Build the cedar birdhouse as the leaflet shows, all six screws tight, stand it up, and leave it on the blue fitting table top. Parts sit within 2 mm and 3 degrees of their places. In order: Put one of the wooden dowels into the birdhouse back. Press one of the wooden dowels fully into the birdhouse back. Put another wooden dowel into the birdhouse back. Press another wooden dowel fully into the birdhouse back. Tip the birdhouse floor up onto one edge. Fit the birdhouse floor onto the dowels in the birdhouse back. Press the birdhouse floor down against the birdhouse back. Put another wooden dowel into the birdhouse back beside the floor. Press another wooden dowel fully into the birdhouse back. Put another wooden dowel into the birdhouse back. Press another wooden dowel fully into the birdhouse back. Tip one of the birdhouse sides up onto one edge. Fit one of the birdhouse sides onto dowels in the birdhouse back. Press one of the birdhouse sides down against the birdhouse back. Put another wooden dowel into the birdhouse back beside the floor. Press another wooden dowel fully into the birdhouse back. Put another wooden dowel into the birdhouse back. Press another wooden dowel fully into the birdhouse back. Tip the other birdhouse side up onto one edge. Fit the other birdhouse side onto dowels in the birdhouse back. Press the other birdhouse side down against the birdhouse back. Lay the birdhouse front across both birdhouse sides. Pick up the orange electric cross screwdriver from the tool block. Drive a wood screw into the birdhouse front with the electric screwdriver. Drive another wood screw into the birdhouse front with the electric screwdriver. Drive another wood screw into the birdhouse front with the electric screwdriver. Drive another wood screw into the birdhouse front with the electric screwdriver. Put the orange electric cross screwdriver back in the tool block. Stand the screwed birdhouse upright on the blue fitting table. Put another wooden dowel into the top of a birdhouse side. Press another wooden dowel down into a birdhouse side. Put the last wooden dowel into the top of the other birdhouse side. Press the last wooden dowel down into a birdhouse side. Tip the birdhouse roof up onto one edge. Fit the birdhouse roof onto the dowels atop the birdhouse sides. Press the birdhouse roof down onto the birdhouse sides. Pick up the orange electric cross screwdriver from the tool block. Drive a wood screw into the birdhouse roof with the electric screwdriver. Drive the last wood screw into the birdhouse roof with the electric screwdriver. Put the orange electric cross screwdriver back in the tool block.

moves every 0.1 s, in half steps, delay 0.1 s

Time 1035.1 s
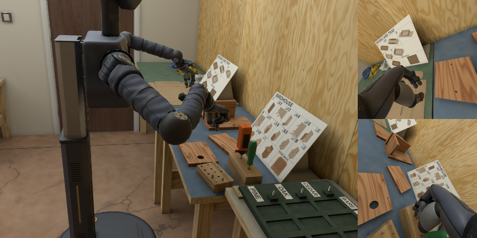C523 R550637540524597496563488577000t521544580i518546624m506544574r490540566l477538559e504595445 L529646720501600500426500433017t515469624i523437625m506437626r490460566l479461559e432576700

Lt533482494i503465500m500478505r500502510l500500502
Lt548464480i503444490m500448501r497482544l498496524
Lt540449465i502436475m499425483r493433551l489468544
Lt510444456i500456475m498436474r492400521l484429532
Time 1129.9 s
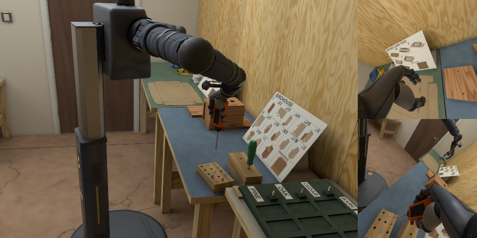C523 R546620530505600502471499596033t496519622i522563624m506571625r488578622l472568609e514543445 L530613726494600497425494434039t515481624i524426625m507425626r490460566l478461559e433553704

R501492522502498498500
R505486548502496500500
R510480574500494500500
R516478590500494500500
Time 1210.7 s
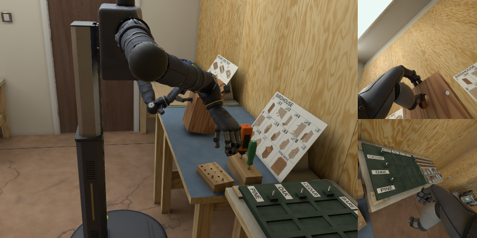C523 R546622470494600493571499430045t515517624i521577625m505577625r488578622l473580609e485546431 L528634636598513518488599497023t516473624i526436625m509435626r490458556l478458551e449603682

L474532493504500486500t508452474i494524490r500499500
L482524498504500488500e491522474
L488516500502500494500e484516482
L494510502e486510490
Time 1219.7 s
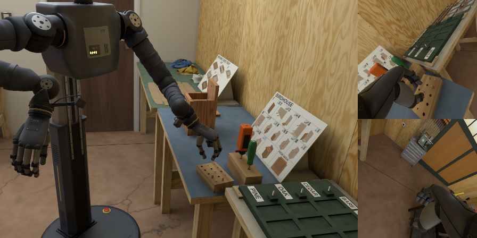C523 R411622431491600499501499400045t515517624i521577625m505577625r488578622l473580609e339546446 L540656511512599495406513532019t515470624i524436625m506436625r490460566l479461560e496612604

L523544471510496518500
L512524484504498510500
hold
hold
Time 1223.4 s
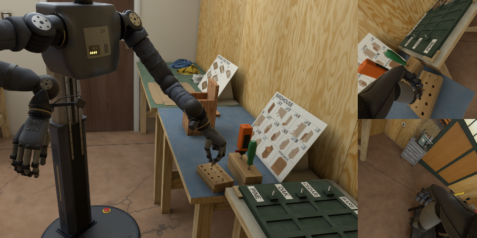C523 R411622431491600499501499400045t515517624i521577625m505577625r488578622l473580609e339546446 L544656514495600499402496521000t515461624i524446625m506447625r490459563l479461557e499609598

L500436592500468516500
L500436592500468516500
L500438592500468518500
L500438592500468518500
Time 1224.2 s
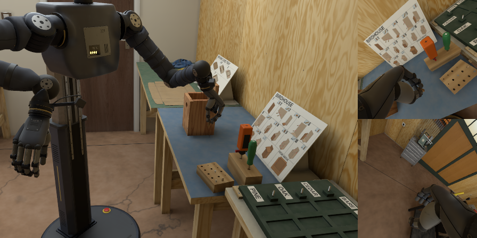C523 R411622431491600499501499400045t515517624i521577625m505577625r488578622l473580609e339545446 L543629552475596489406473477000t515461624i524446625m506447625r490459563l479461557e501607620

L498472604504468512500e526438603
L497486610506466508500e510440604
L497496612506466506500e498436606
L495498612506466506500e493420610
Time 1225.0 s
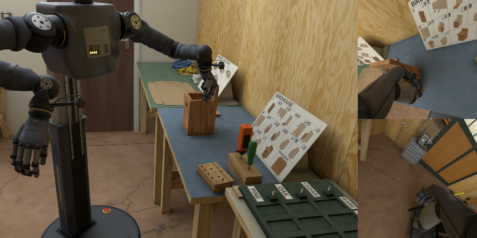C523 R411622431491600499501499400045t515517624i521577625m505577625r488578622l473580609e339546446 L541623597472594481432467434000t515461624i524446625m506447625r490459563l479461557e502576662

L497498610508468502500e479348558
Re498500500 L499496608510468498500e491318528
L500496606512468494500
L501494610514466492500
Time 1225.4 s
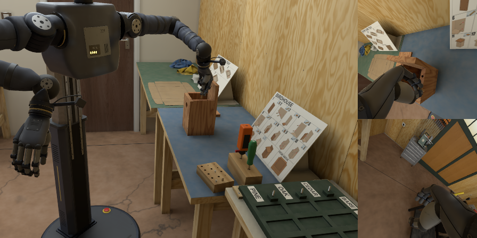C523 R411622431491600499501499400045t515517624i521577625m505577625r488578622l473580609e340546446 L540623620476595480451470418000t515461624i524446625m506447625r490459563l479461557e498544674

L502496606516468492500
L504496598516470490500
L506498582518472488500
L509500558520474484500
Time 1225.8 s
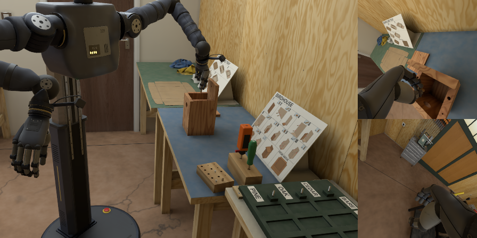C523 R411622431491600499501499400045t515517624i521577625m505577625r488578622l473580609e339546446 L541623643486598485471482406000t515461624i524446625m506447625r490459563l479461557e495522672

L509500536520480484500
L510500520518486486500
L508500510512490490500
hold
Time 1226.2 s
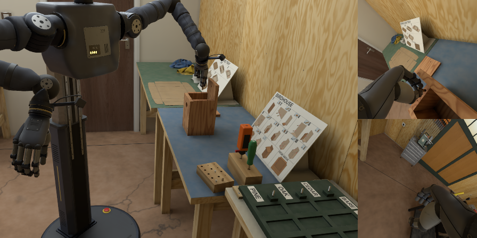C523 R411622431491600499501499400045t515517624i521577625m505577625r488578622l473580609e339545446 L543623652498600498484498401000t515461624i524446625m506447625r490459563l479461557e496523672

L500500502
hold
hold
hold
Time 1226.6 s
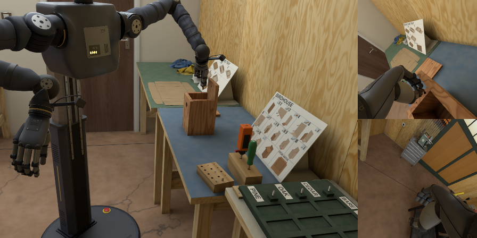C523 R411622431491600499501499400045t515517624i521577625m505577625r488578622l473580609e340546446 L544623653500600500487500401000t515461624i524446625m506447625r490459563l479461557e497524672

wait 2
L496506500
L494512502
L492514502
L494514502
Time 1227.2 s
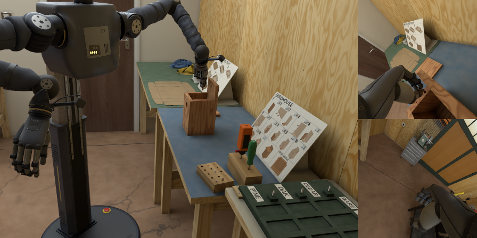C523 R411622431491600499501499400045t515517624i521577625m505577625r488578622l473580609e340546446 L543624653500600500486500401000t515461624i524446625m506447625r490459563l479461557e497525672

L496514500
L500512500
L500508500
L500508500
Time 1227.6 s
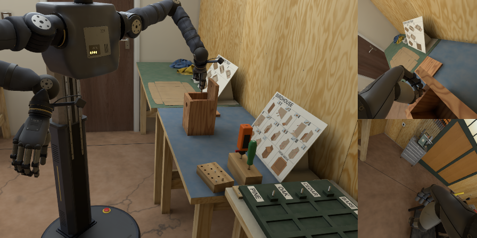C523 R411622431491600499501499400045t515517624i521577625m505577625r488578622l473580609e340546446 L542627653500600500486500401000t515461624i524446625m506447625r490459563l479461557e497527672

hold
hold
hold
hold
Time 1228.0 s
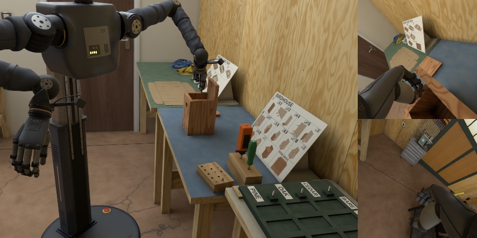C523 R411622431491600499501499400045t515517624i521577625m505577625r488578622l473580609e339546446 L542628653500600500486500401000t515462624i524446625m506447625r490459563l479461557e497528673

hold
L500496500
L500492500
L500486502
L498482502
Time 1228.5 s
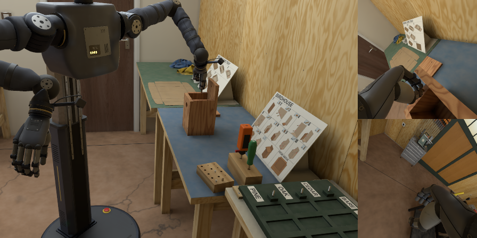C523 R411622431491600499501499400045t515517624i521577625m505577625r488578622l473580609e339546446 L542627653500600500486500401000t515462624i524447625m506447625r490459563l479461557e497527672

L498484500l500500499
L500488500
hold
hold
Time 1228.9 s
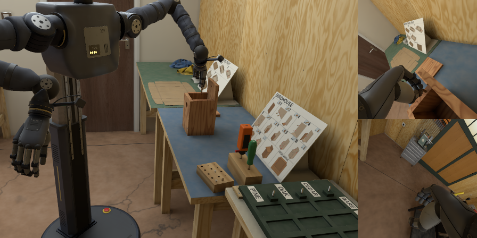C523 R411622431491600499501499400045t515517624i521577625m505577625r488578622l473580609e340546446 L542624653500600500486500401000t515459624i523448625m506447625r490459562l478461556e496524672

hold
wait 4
Lt500501500i500499500m500499500l501500500
Lt500504500i501495500m500496500r500500502l501500502
Lt500508501i501491501m500492501l500500502
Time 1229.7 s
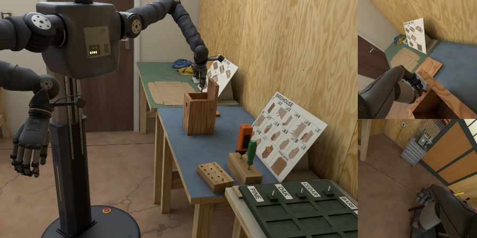C523 R411622431491600499501499400045t515517624i521577625m505577625r488578622l473580609e340546446 L542624653500600500486500401000t515459624i523448625m506447625r490459562l479461556e496524672

Lt500509501i500490501m500491501r500501503
Lm500494500r500500502l500500502
Li500497500r500500502
hold
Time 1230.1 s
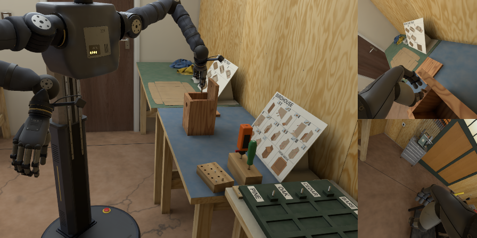C523 R411622431491600499501499400045t515517624i521577625m505577625r488578622l473580609e339546446 L542624653500600500486500401015t515468625i524438626m506438626r490460565l478461558e496524672

hold
L500488500
L498470500
L500474508
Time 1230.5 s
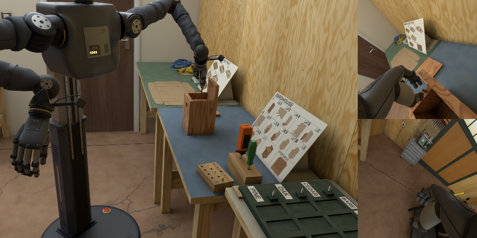C523 R411622431491600499501499400045t515517624i521577625m505577625r488578622l473580609e339546446 L542622653500600500486500401017t515469625i524437625m506437625r490459566l479461560e496523672

L503504522
L505526528
L504532516
L502532504
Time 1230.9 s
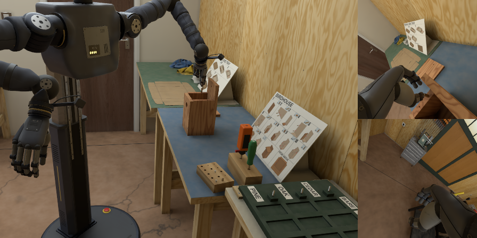C523 R411622431491600499501499400045t515517624i521577625m505577625r488578622l473580609e339546446 L543623657500600500486500401017t515469625i524437625m506437625r490459566l479461560e495521672

L502530498
L500532496
L500540498
L500548500
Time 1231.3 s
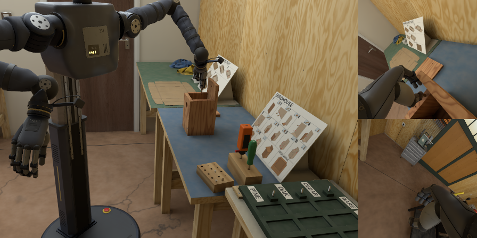C523 R410622430491600499501499400045t515517624i521577625m505577625r488578622l473580609e340545446 L543627656501600500486500401013t514466623i524437625m506437625r490459566l479461560e497526672

L500552502t502505501
L500552504t503507502
Lt504509503
Lt504511505
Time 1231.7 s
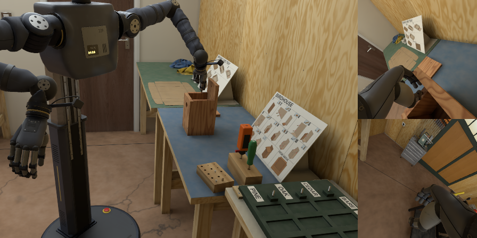C523 R409623430491600500501500400045t515517624i521577625m505577625r488578622l473580609e340545446 L543630655502600500486500401010t513462621i524437625m506437625r490459566l479461560e497530673

L502542510t504513505
Lt505514505
Lt506515505
Lt506516505
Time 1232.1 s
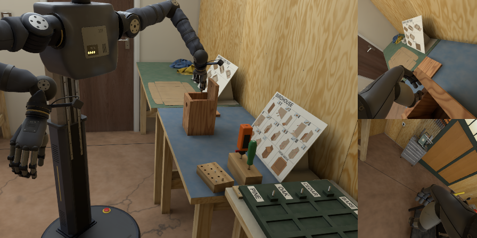C523 R409623430491600500501500400045t515517624i521577625m505577625r488578622l473580609e340546446 L543630656502600500486500401011t513464622i524437625m506437625r490459566l479461560e497530673

L500534508t507517505
L500520508t507517505
L502500506t506517504
L502478504t506516503
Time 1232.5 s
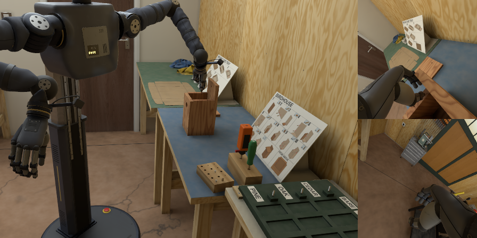C523 R410622431491600499501499400045t515517624i521577625m505577625r488578622l473580609e340546446 L543629657501600500486500401016t516468625i524437625m506437625r490459566l479461560e497528673

L500462502t503511501
L498450500t497493498e492452490
L494462498t495488497
L496482500
